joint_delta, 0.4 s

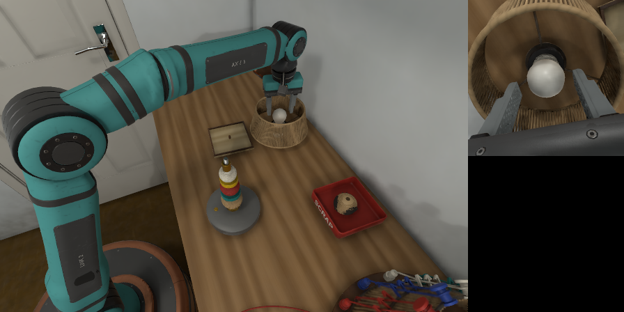R joints -34 18 82 0 80 -54, 704 438 914, 0 0 -100, -100 4 0, 62. Camera 518 -183 1441, 2 65 -76, 99 -12 -7

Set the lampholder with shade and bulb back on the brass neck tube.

R500503531500466500500
